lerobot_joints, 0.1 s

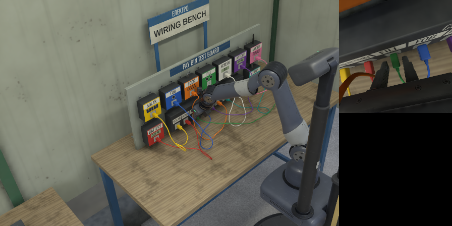R joints -17 33 83 -14 35 25, 614 136 63, 50 0 -86, 2 -100 0, 31. Torso joints 405. Base. Camera -602 1150 1242, 67 -46 -58, -62 -78 -8
{"j1.pos": -16.9, "j2.pos": 33.0, "j3.pos": 83.2, "j4.pos": -14.2, "j5.pos": 35.3, "j6.pos": 25.4, "grip.pos": 28, "t1.pos": 405.5, "forward.pos": 0.0, "left.pos": 0.0, "turn_left.pos": 0.0}

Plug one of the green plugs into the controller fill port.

{"j1.pos": -17.1, "j2.pos": 31.2, "j3.pos": 84.0, "j4.pos": -13.9, "j5.pos": 36.5, "j6.pos": 25.2, "grip.pos": 28, "t1.pos": 405.6, "forward.pos": 0.1, "left.pos": -0.1, "turn_left.pos": 0.0}
